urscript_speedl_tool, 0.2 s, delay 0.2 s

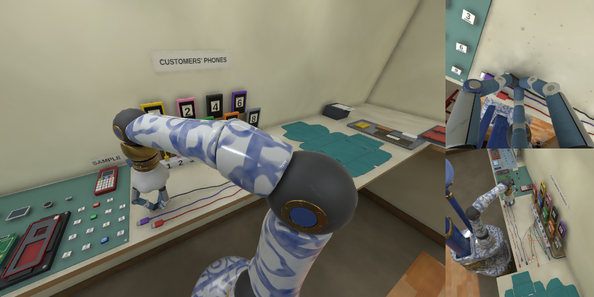R -191 390 276, -3 100 -2, 90 4 44, 11, tips 0 -23 146, 8 3 146, -8 3 146. Base. Head -26 35. Camera 417, 0 57 82, 100 0 0

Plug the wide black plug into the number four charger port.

speedl(in_tool([0.001, -0.001, -0.005, 0.00, 0.00, 0.00]), a=5)
rq_move(255)
set_thumb([0.000, 0.005, -0.005])
set_index([-0.011, -0.005, -0.010])
set_middle([0.011, -0.005, -0.010])
set_base([0.000, 0.000, 0.00])
set_head([0.00, 0.00])
